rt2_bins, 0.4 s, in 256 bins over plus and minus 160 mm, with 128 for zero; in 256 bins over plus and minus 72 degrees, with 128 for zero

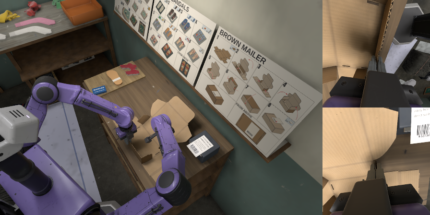R 573 -139 876, 20 -6 -98, -26 -97 1, 6. L 446 37 870, -7 2 -100, -96 27 7, 7. Base. Camera 110 -479 1884, 48 40 -78, 63 -78 -1

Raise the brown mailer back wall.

0 110 132 132 118 91 130 254 128 128 128 128 128 128 255 128 128 128
